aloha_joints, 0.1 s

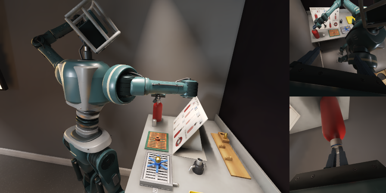R joints 86 49 -100 110 -138 44 -122, 563 -136 212, 69 32 -65, -42 91 0, 10. L joints 17 122 28 101 -7 97 -49, 236 243 617, 1 -67 -74, -100 1 -2, 110. Torso joints 502. Base. Camera -394 -625 573, 79 52 -31, 56 -83 4
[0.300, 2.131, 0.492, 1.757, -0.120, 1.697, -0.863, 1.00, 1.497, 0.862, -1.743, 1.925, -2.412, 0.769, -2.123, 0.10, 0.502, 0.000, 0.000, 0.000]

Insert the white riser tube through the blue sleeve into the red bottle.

[0.298, 2.135, 0.495, 1.752, -0.117, 1.700, -0.863, 1.00, 1.500, 0.855, -1.744, 1.919, -2.403, 0.773, -2.130, 0.00, 0.502, 0.000, 0.000, 0.000]
